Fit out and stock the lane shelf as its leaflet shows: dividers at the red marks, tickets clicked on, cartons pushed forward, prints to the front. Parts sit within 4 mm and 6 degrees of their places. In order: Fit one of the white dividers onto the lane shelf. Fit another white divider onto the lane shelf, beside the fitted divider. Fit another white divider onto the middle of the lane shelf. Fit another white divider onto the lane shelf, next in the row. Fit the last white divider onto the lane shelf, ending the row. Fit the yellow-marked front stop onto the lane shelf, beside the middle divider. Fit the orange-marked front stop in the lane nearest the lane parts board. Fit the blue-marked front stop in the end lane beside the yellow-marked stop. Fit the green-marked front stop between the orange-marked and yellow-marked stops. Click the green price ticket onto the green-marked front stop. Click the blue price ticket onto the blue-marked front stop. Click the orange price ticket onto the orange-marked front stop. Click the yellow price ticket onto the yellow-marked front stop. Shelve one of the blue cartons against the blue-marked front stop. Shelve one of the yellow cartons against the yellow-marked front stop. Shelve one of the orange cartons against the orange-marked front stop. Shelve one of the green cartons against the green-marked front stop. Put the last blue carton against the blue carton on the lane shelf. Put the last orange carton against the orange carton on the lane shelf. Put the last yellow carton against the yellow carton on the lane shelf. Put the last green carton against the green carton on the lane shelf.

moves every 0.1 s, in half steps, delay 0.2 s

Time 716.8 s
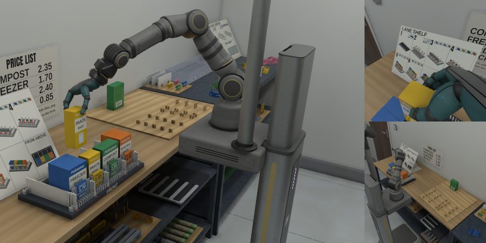C522 R428625569497576435406520529035t512515604i518563605m503563606e515564641

R487528510497504488500
R484550513496506483500
R486566512496506485500t503523494m500490496e463534506
R492578508497504488500
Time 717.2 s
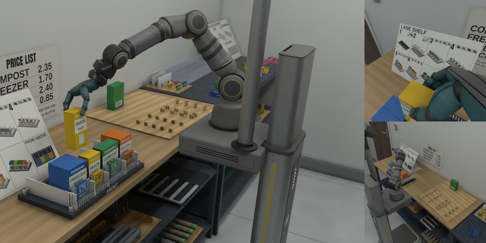C522 R427627570499575434408524530035t512515604i518563605m503563606e512567641

R498580506
R501568503
R503554503
R504542502
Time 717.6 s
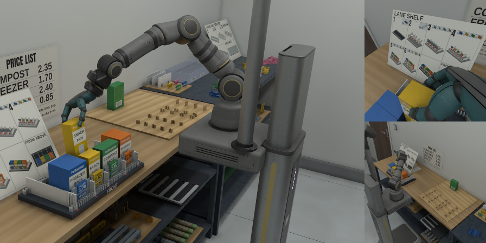C522 R426639570502574433410531531035t513515604i518563605m503563605e508571641

R501538503
R501546503
R501554503
R502558501
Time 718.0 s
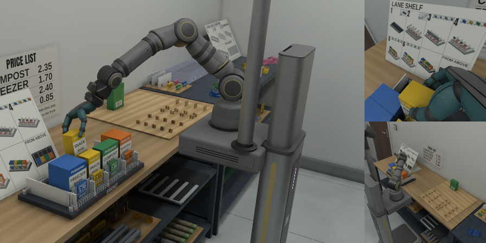C522 R426646571502574433410531531035t514515604i518563605m503563605e506573640

R502554501
R504542500
R509530499
R509518499
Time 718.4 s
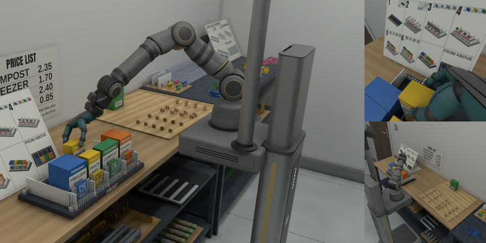C522 R426655570502574433410531531035t514515604i518563605m503563605e504576637

R507512499
R504506500t501523494m501491498
hold
hold
